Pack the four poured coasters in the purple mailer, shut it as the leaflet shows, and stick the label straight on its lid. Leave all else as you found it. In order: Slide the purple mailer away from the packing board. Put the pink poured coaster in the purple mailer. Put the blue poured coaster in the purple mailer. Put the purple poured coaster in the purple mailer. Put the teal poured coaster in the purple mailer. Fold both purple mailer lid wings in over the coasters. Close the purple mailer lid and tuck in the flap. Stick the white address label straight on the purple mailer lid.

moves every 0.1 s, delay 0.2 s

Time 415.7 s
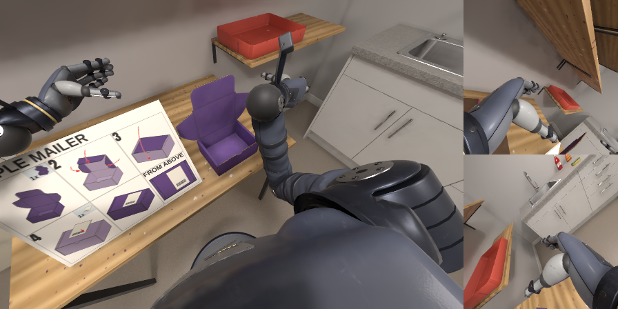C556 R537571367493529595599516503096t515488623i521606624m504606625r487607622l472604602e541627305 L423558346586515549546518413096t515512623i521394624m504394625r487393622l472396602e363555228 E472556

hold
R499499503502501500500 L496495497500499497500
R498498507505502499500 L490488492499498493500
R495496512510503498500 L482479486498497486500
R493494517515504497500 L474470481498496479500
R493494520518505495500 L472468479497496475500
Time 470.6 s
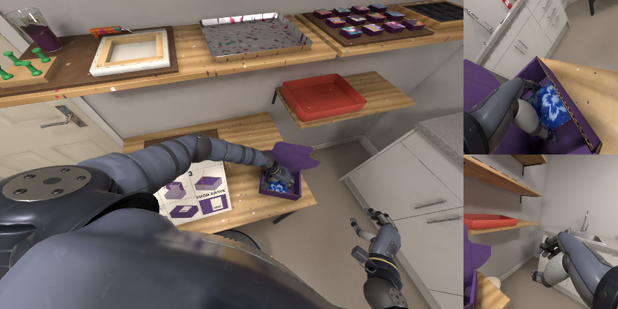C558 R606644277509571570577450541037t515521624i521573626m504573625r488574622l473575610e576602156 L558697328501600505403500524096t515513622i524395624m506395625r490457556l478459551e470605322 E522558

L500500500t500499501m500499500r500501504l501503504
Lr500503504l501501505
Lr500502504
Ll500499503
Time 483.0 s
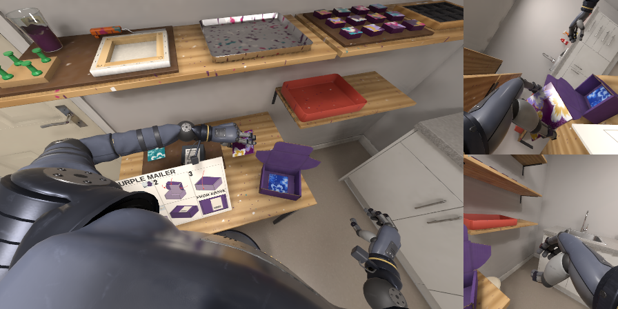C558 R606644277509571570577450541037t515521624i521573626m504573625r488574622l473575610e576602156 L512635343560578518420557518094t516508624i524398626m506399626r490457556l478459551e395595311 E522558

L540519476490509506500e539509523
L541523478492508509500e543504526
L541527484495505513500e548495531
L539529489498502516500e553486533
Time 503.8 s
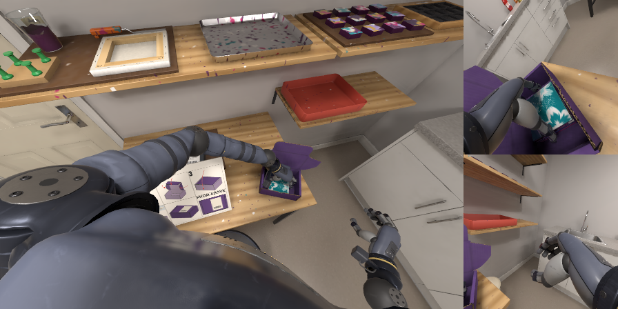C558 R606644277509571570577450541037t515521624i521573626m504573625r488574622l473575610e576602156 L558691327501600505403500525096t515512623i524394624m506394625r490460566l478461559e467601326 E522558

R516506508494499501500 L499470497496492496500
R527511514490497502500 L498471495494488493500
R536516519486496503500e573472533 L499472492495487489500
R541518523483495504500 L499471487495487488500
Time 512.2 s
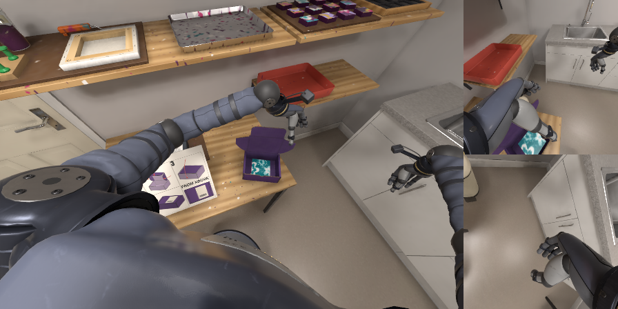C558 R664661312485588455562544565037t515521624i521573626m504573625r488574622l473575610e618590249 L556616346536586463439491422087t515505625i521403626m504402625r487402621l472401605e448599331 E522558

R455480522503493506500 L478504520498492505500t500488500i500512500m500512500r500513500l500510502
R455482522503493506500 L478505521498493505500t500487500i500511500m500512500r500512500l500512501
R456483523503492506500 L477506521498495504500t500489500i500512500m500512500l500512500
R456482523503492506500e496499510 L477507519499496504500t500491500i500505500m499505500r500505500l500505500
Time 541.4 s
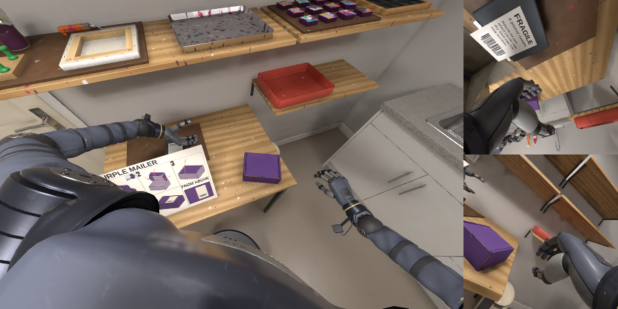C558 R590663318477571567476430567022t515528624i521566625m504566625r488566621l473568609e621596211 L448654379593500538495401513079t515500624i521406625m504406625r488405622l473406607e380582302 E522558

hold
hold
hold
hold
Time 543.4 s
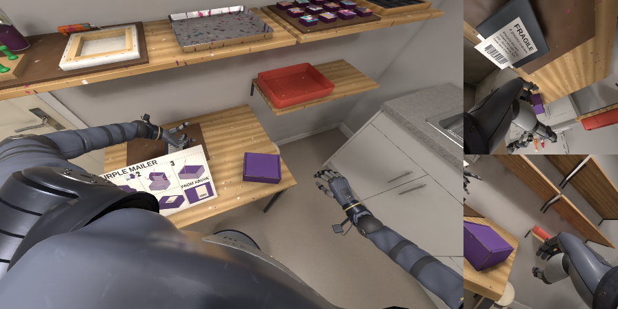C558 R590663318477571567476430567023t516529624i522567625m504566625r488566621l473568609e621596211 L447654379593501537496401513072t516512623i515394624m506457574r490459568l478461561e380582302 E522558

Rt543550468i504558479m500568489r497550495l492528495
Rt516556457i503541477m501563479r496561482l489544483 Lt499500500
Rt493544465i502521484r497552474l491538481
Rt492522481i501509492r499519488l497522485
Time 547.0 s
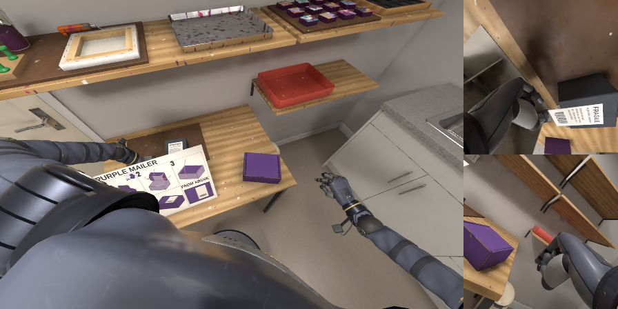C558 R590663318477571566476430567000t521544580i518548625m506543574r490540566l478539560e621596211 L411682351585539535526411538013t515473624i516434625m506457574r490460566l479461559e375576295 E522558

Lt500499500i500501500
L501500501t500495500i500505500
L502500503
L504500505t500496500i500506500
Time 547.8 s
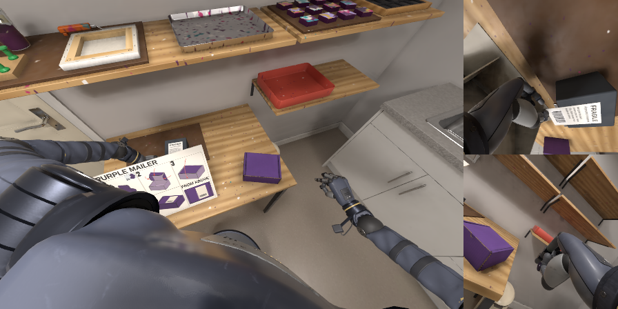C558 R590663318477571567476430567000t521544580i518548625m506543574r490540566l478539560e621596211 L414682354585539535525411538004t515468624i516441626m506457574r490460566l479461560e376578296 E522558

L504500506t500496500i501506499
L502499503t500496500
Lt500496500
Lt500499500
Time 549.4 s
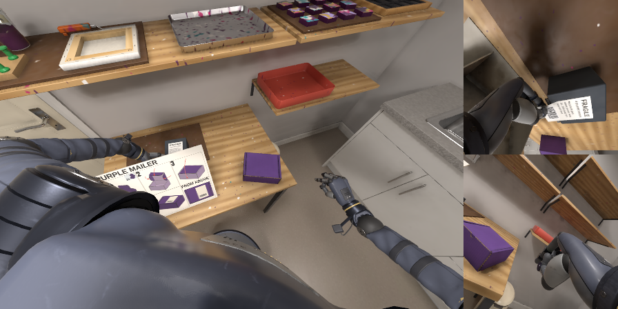C558 R590663318477571567476430567000t521544580i518548625m506543574r490540566l478539560e621596211 L416680357585539535525411538000t515462624i517450625m507456567r490459560l478460555e376577297 E522558

L499482500t501495498i501505498
L500478501
L500476502
L500476503
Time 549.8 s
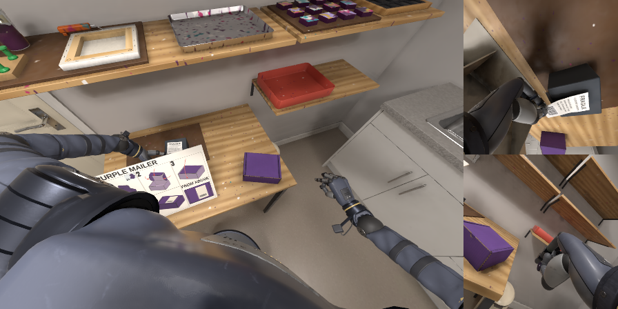C558 R590663318477571567476430567000t521544580i518548625m506543574r490540566l478539560e621596211 L416674357585539535526411538000t515462624i517450625m507456567r490458559l478460554e374570297 E522558

L500481503500501500500
L499488502
L499494501
L500497500
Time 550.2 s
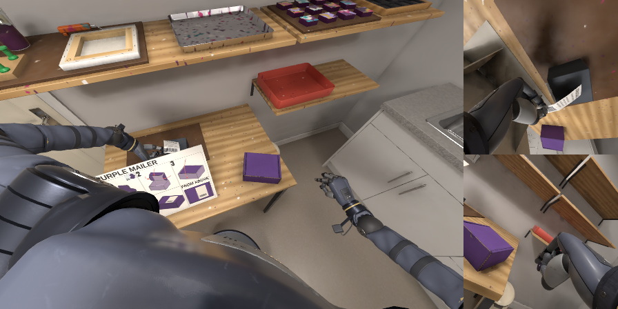C558 R590663318477571567476430567000t521544580i518548625m506543574r490540566l478539560e621596211 L416665358585540534526411538000t515461624i517450625m507456567r490458559l478460554e373564297 E522558

hold
hold
L502500501
L512499506
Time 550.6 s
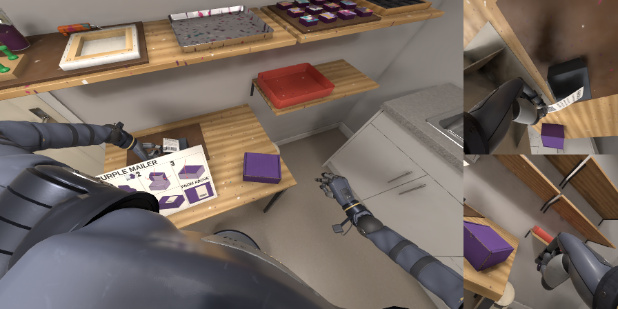C558 R590663318477571567476430567000t521544580i518548625m506543574r490540566l478539560e621596211 L416663358585539534526411538000t515461624i517450625m507456567r490458559l478460554e373563297 E522558

L525497512
L536495518
L542495521
L545494522500501500500
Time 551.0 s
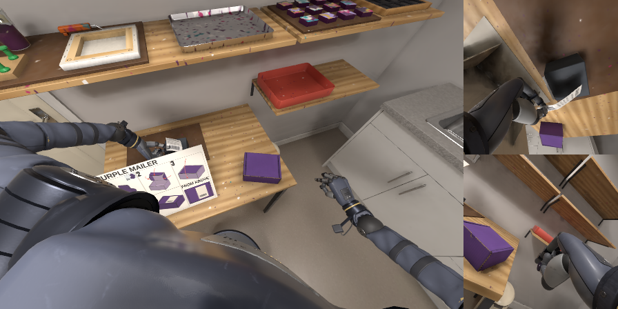C558 R590663318477571567476430567000t521544580i518548625m506543574r490540566l478539560e621596211 L426662363585539534526411538000t515461624i517450625m507456567r490458559l478460554e374567298 E522558

L547494523500501499500
L547494522500501499500e518521519
L547494521
L547492521500501500500
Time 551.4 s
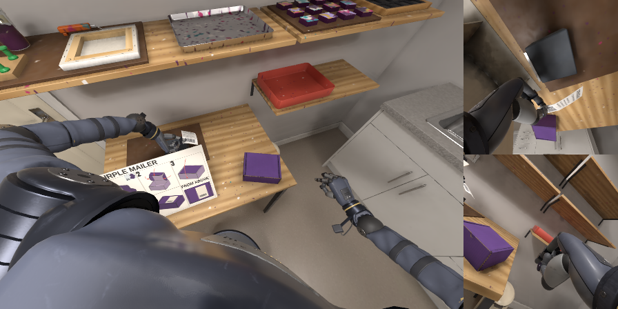C558 R590663318477571566476430567000t521544580i518548625m506543574r490540566l478539560e621596211 L444660372586538533525411538000t515461624i517450625m507456567r490458559l478460554e380577305 E522558

L548493520500502499500
L548492519500502499500
L548490515500502499500
L548488508500504497500
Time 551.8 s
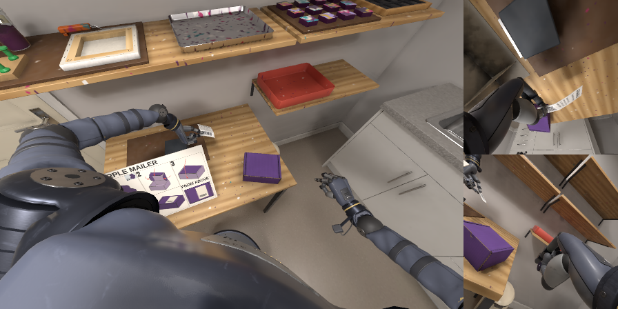C558 R590663318477571566476430567000t521544580i518548625m506543574r490540566l478539560e621596211 L465657380587538531525411537000t515461624i517450625m507456567r490458559l478460554e391586314 E522558

L548487499499506496500
L547488490500506496500
R500500501 L546490482501504495500
R496502510500496500500 L543493473501503496500
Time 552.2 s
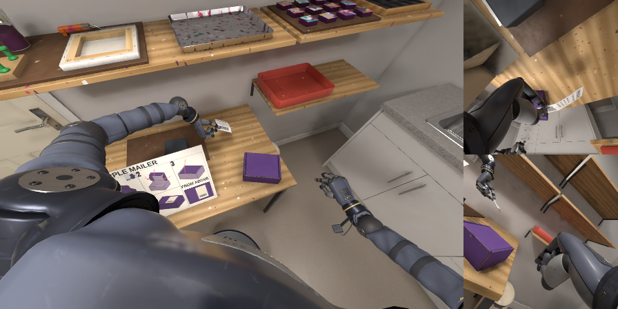C558 R590663318477571566476430567000t521544580i518548625m506543574r490540566l478539560e621596211 L486651382591534524524410536000t515461624i517450625m507456567r490458559l478460554e401590320 E522558

R490504520500491500500 L540496468500503497500
R483507530500488501500 L538499466500502497500
R479509537499485502500 L537503464501502498500
R474508541497484501500 L535506463501502498500
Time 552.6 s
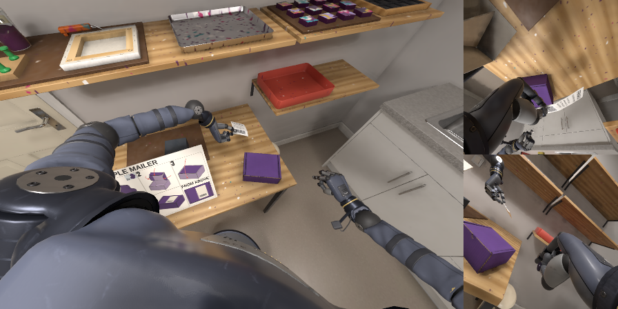C558 R587664324471571564471429564000t521544580i518548625m506543574r490540566l478539560e620598222 L505649370594529520521408534000t515461624i517450625m507456567r490458559l478460554e405594321 E522558

R471507540495484498500 L534511463500502498500
R467505538493486494500 L533515463501502498500
R466504536493490492500 L531519464501503498500t502495499
R466504532494494493500 L527524467501503498500e517518495
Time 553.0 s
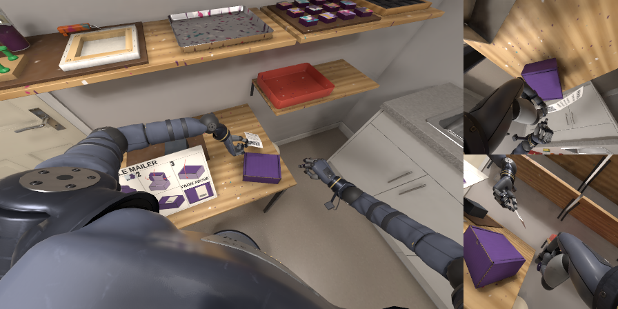C558 R575668341457574552456433559000t521544580i518548625m506543574r490540566l478539560e614598247 L521652353595526518519407533000t515461624i517450625m507456567r490458559l478460554e411600320 E522558

R467504527496496494500 L523527472502503497500e516517494
R473503521498497496500 L514526482
R481502515 L507521491500502499500
R490501508500499500500 L502512497500501499500
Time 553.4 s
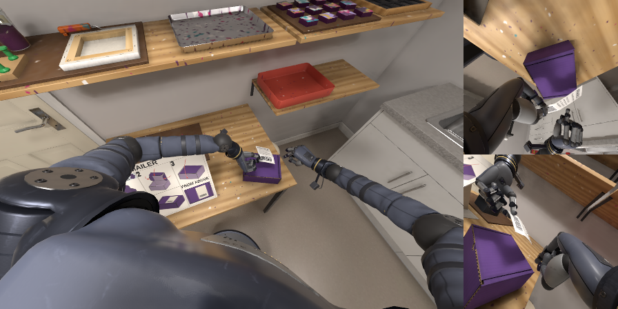C558 R560670354460582542444442559000t521544580i518548625m506543574r490540566l478539560e606597262 L532663340597522514517406530000t516461624i517450625m507456567r490458559l478460554e418608317 E522558

hold
hold
R500499499
L500500500
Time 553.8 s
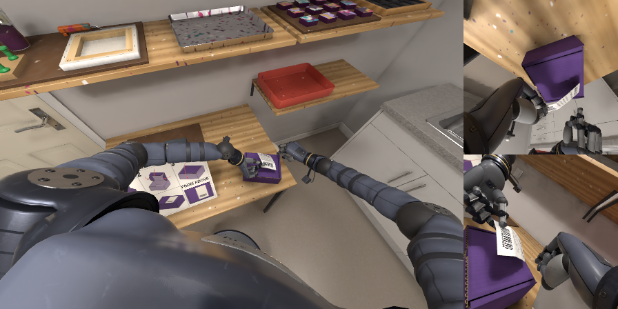C558 R557671357460582541443443558000t521544580i518548625m506543574r490540566l478539560e604598265 L533667338597521513516406530000t516461624i517450625m507456567r490458559l478460554e419609317 E522558

R499500500 L500502500500501500500
R498501501 L500504501
R495503501 L500508501500502500500
R492503501 L500511502500503500500
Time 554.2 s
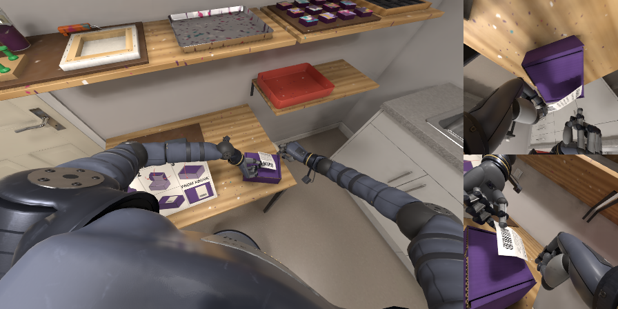C558 R556671357460582541443443558000t521544580i518548625m506543574r490540566l478539560e604598265 L533668339597521512517406529000t516461624i517450625m507456567r490458559l478460554e420609317 E522558

R489504501 L501512502
R489504502 L501511501500501500500
R490505501 L500510500
R491504501 L499508500
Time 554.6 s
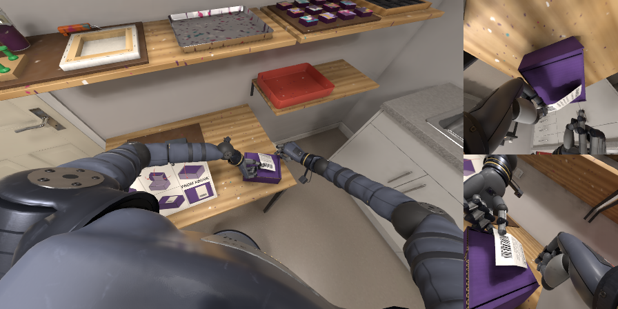C558 R553673358460582541443442558000t521544580i518548625m506543574r490540566l478539560e601600266 L534673339597521509517406529000t516461624i517450625m507456567r490458559l478460554e422610317 E522558

R494503501 L500506500
R497501501 L500504500
hold
hold
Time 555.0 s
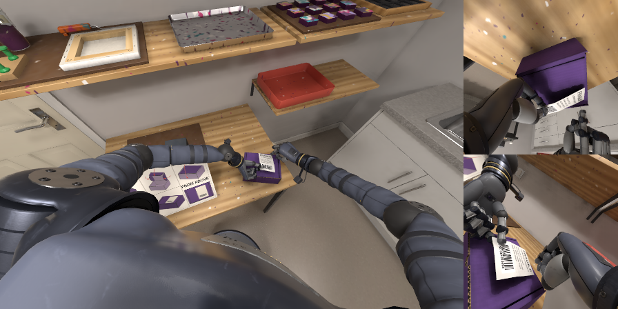C558 R550674359460582541443443558000t521544580i518548625m506543574r490540566l478539560e599601266 L534676339597521509517406529000t516461624i517450625m507456567r490458559l478460554e423611316 E522558

hold
R497500500
R494500500
R489500500
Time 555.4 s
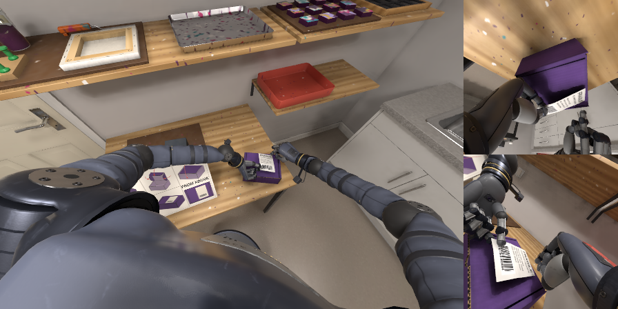C558 R549674359460582541443443558000t521544580i518548625m506543574r490540566l478539560e599601267 L533676339597521509517406529000t516461624i517450625m507456567r490458559l478460554e423611316 E522558

R485500501
R481500502
R481501502
R487504501
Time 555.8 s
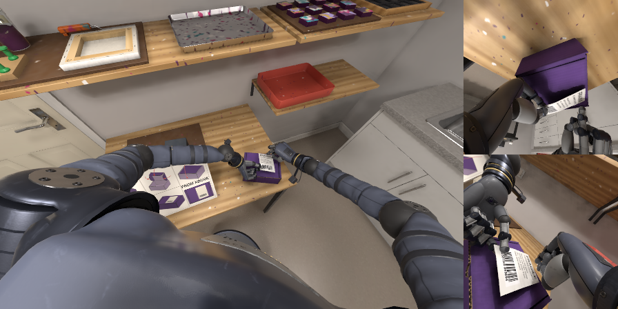C558 R543674359460582541443442558000t521544580i518548625m506543574r490540566l478539560e597602267 L533676339597521509517406529000t516461624i517450625m507456567r490458559l478460554e423611316 E522558

R493507500
R497508500
R500509500
R500509500
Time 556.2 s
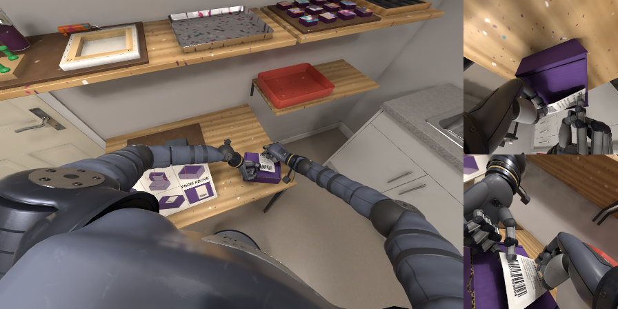C558 R539677359460582541443443559000t521544580i518548625m506543574r490540566l478539560e594604268 L533676339597521509517406529000t516461624i517450625m507456567r490458559l478460554e423611316 E522558

R500508499
R500506500
R500504500
hold
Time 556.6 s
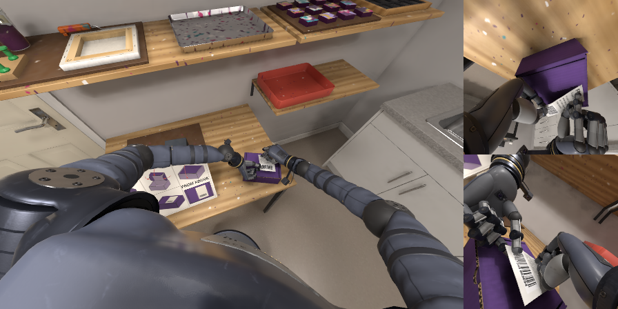C558 R539680359460582541443443558000t521544580i518548625m506543574r490540566l478539560e591606269 L533676339597521509517406529000t516461624i517450625m507456567r490458559l478460554e423611316 E522558

hold
hold
R500501500
R500502500 L499500499
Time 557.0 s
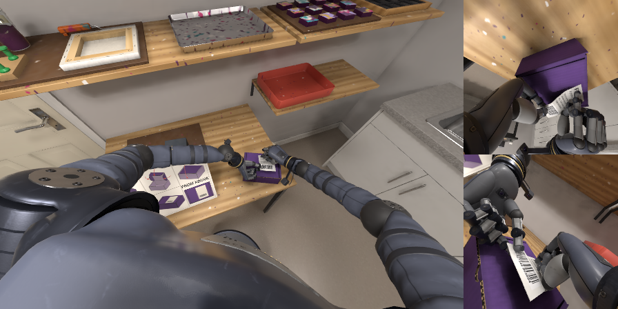C558 R539681359460582541443442558000t521544580i518548625m506543574r490540566l478539560e590607269 L533676339597521509517406529000t516461624i517450625m507456567r490458559l478460554e423611316 E522558

R500504500
R500505500 L499500500
R500504500
R500503500
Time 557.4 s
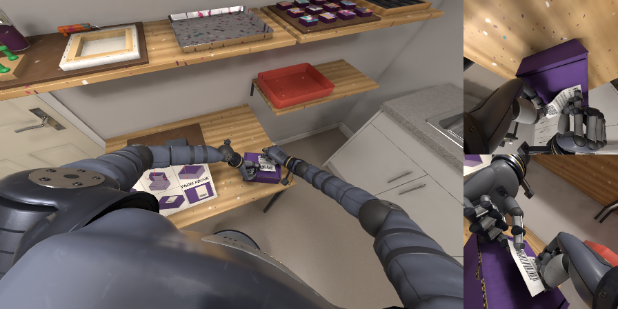C558 R539682360459582541443442558000t521544580i518548625m506543574r490540566l478539560e589607269 L533676339597521509517406529000t516461624i517450625m507456567r490458559l478460554e423611316 E522558

R500503499
Ri499499500
hold
hold
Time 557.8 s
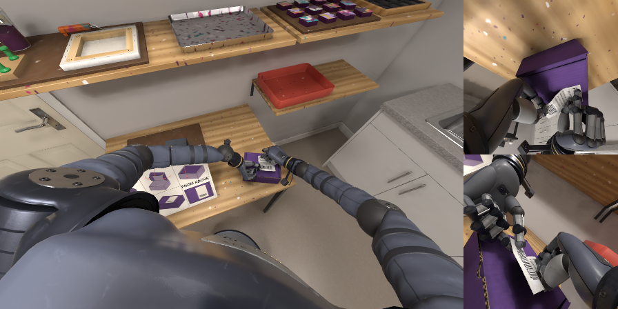C558 R539682360459582541443442558000t521544580i517549625m506543574r490540566l478539560e589608269 L533676339597521509517406529000t516462624i517450625m507456567r490458559l478460554e423611316 E522558

Lt500497499i500504499
Lt500499500i500501500
Lt500501500i500499500
Lt500502500i500498500
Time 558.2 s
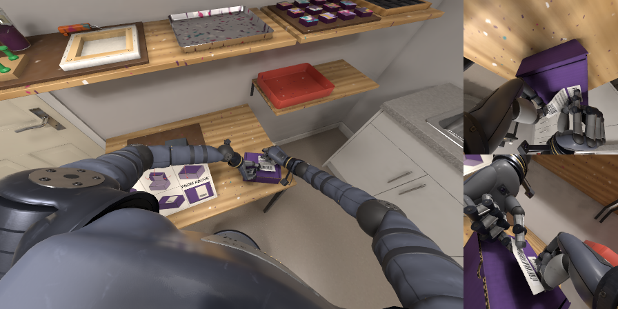C558 R539682360459582541443442558000t521544580i517548624m506543574r490540566l478539560e589608269 L533676339597521509517406529000t516462625i517449625m507456567r490458559l478460554e423611316 E522558

Lt500503500i499495500
Lt500503499i499490501
Lt500506500i498483501m500500503r500501503l500500502
Lt500504500i498481499m500500505r500502503l500500503
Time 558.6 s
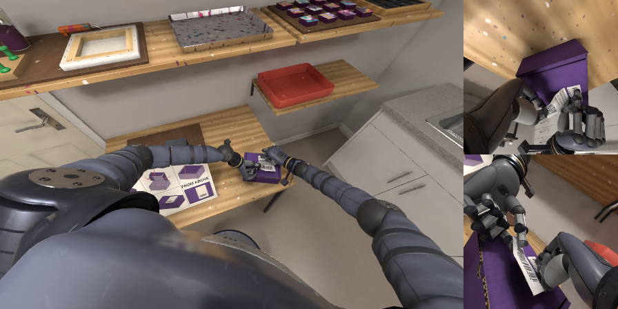C558 R539682360459582541443442558000t521544580i517548624m506543574r490540566l478539560e589608269 L533676339597521509517406529000t516465624i517449625m507456567r490458559l478460554e423611316 E522558

Lt499502500i498484497m500500505r500502504l500500503
Li498490497
Li499496499m500500502r500500502l500500502
Li500499500r500500502
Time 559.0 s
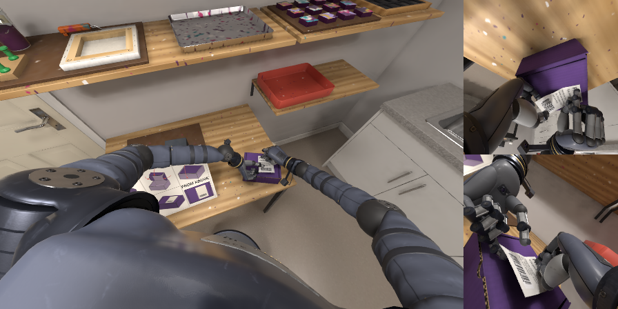C558 R539683360459582541443442558000t521544580i517548624m506543574r490540566l478539560e588608269 L533676340597521509517406529011t515469624i515430624m507457572r490460563l478460557e423611316 E522558

Li500501501l501500501
L499501497i500502501r500499501
L499501495i500503501m500500501r500499501l501501501
L500500491i500504501
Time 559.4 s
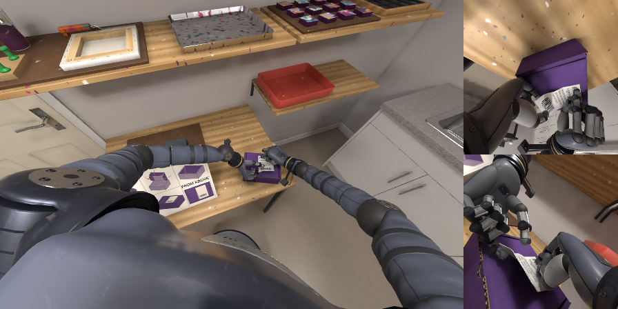C558 R539683360459582541443442558000t521544580i517548624m506543574r490540566l478539560e588608269 L533676339597521509518406529011t515469624i515431625m507457573r490460565l478460558e422611316 E522558

Ri500501500 L500499487t500498500i500499500
L499499484t501493499i501504499m500500498r500500497l500500498
L499499484t501492498i501505498m500500497l501500497
L499499485t501493498i501507499m500500497r500500497
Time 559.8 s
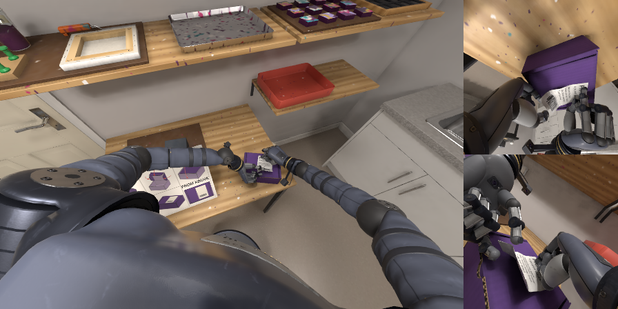C558 R539683360459582541443442558000t521544580i517547624m506543574r490540566l478539560e588608269 L533676334597521509518406529007t515467624i515433625m507457574r490460565l479461559e421612314 E522558

L500499486t500495498i500505499m500500497r500500497l501499498
L500500490t499507502i499499502m499500503r500500503l500500503
Ri499502500 L500500494t499506502i499496501
L500499497t500501501i500501500m500500502r500500502l500501502
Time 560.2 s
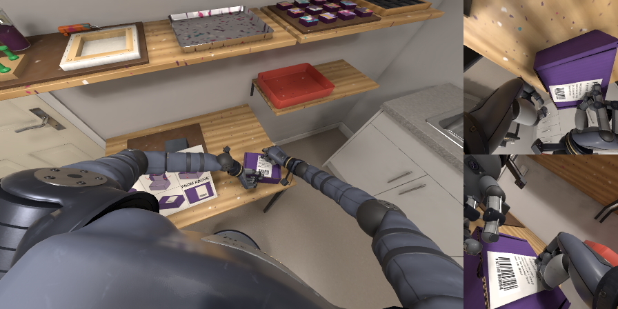C558 R539683360459582541443442558000t521544580i517547624m506543574r490540566l478539560e589608269 L532676328597521509518406529000t516461622i516439624m507457571r490460563l479460557e419613312 E522558

Lt500503500i500501500m500499501r500500501l500500501
hold
Lt500504501
Ri499503500
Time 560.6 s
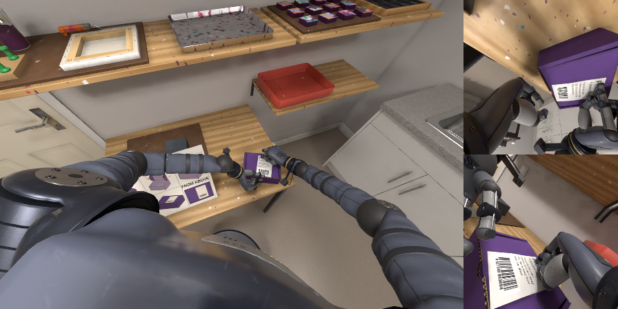C558 R539683360459582541443442558000t521544580i517547624m506543574r490540566l478539560e589608269 L532675327597521509517406529005t515467624i516438625m506456574r490460566l479461559e419613312 E522558

L500500502500501502500
Ri499504500 L499499503501502505500
Ri499504501 L499498504503503509500
Ri499505501 L498498506503503512500
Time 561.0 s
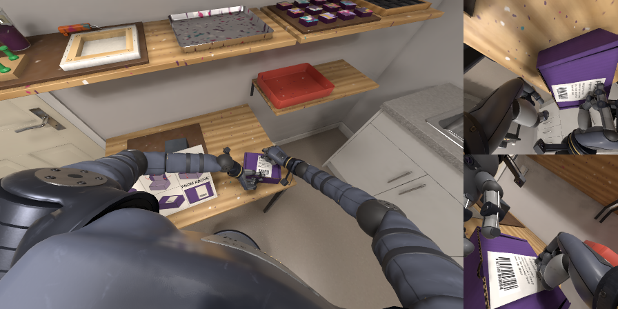C558 R539683360459582541443442558000t521544580i517548624m506543574r490540566l478539560e589608269 L532675327597524508521406528007t515469625i516438625m506456574r490460566l479461560e419613313 E522558

L497497508504504514500
Ri499505501 L497497508504504516500
Ri499505501 L497497509504504516500
Ri499506501 L497497508505505516500
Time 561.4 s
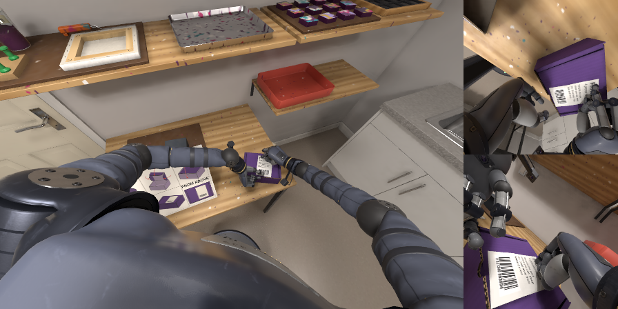C558 R539683360459582541443442558000t521544580i517548625m506543574r490540566l478539560e589608269 L530675330590543505541411520007t515469625i516438625m506456574r490460566l479461560e424610318 E522558

L497497508505505516500
L498497508504504516500
Ri499506501 L498499509504504515500
L498502509504503514500
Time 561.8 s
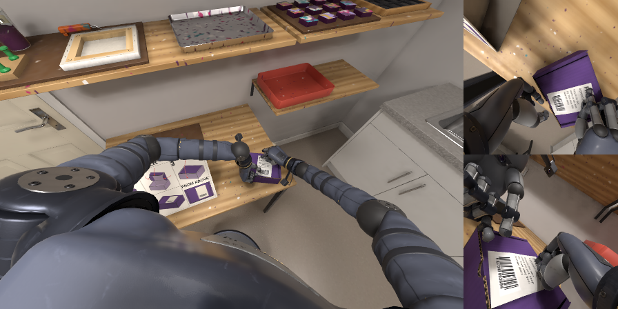C558 R539683360460582541443442558000t521544580i517549625m506543574r490540566l478539560e589608269 L528674333577563502563423511007t515469625i516438625m506456574r490460566l479461560e432607324 E522558

L498506509503502511500
L498509509502502508500
Ri499506501 L498510506501502505500
L499510504
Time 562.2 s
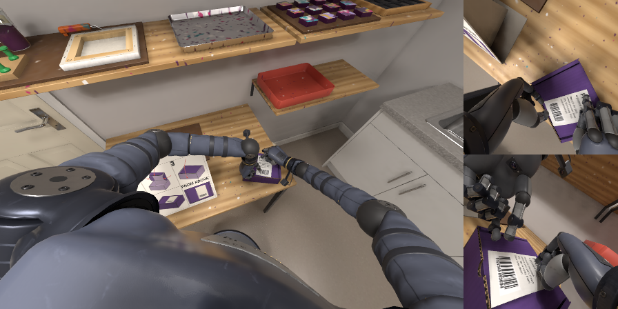C558 R539683360460582541443442558000t521544580i517550625m506543574r490540566l478539560e588608269 L527677337566575503575434504007t515469625i516438625m506456574r490460566l479461560e440605326 E522558

L500507502500500501500
L500505501
hold
hold
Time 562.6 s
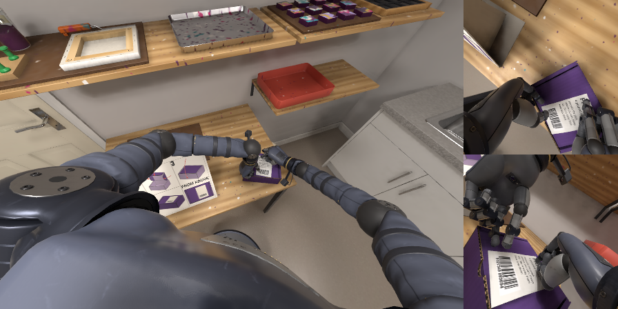C558 R539683359460582541443442558000t521544580i517550625m506543574r490540566l478539560e589608269 L527680338564577502577436503006t515469625i516439625m506456574r490460566l479461560e441606326 E522558

hold
L500501500i499498501
Li499497501
L501501500
R500501501 L503501500i499496501
L505501499
L507501499i499496501
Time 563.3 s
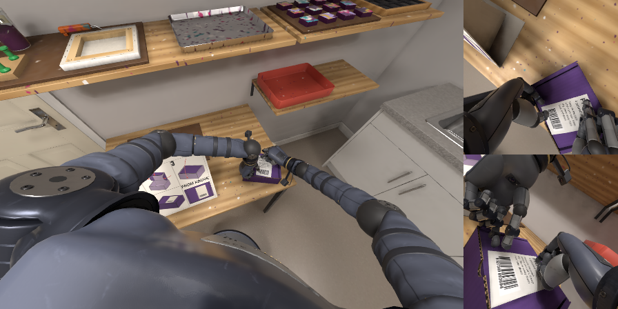C558 R539683360460582541443442558000t521544580i517551625m506543574r490540566l478539560e589608269 L527680338564577503577436503006t515469625i516439625m506456574r490460566l479461560e442606326 E522558

L508501500i499495501
L509501500
R499501500 L507501500
Ri499504500 L506501499
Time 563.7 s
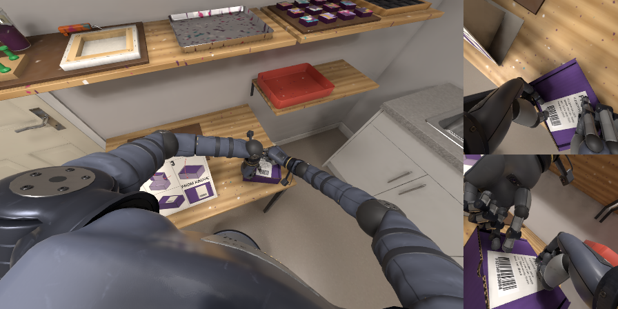C558 R539683360460582541443442558000t521544580i517551625m506543574r490540566l478539560e588608269 L529680338564577503577436503006t515469625i515439625m506456574r490460566l479461560e444606326 E522558

Li499496501
hold
hold
L505502499
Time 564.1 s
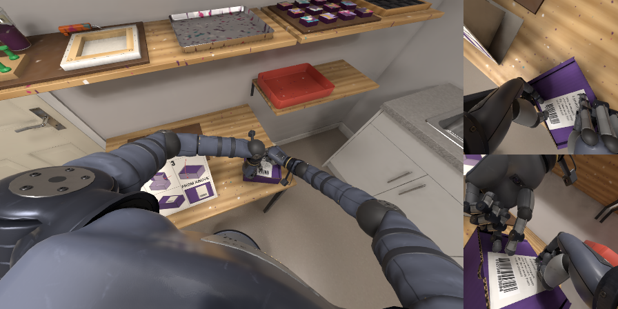C558 R539683360460582541443442558000t521544580i517551625m506543574r490540566l478539560e589608269 L530680338564577503577436503007t515469625i515437626m506456574r490460566l479461560e445606326 E522558

L506502499
L506502499
L505501500i500497501
Li500498500
Ri499503500
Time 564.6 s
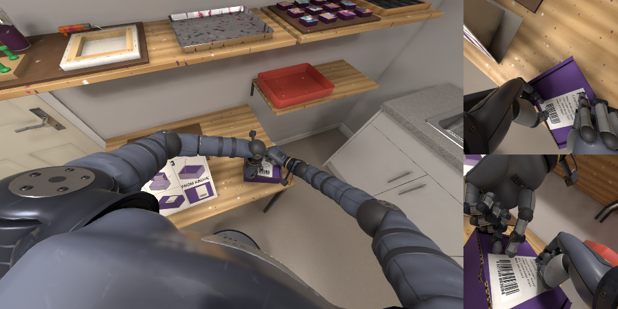C558 R539683360460582541443442558000t521544580i517551625m506543574r490540566l478539560e589608269 L531680338564577503577436503008t515469625i515437626m506456574r490460566l479461560e446606326 E522558

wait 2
L504501500
L504500500i500500501
L504499500
L504498499
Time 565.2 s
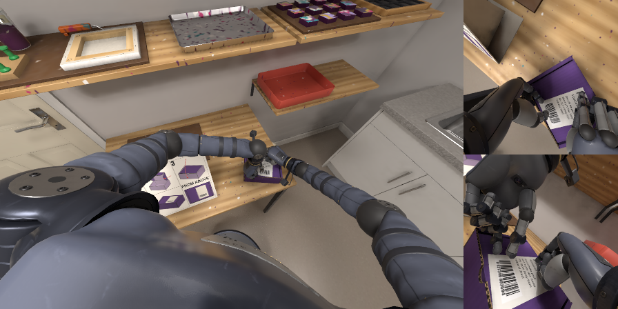C558 R539683360460582541443442558000t521544580i517550625m506543574r490540566l478539560e589608269 L532679338564577503577436503008t515469625i515435626m506456574r490460566l479461560e447606326 E522558

L504498499i500502499
L504498500
L501498501i500502499
L500498500
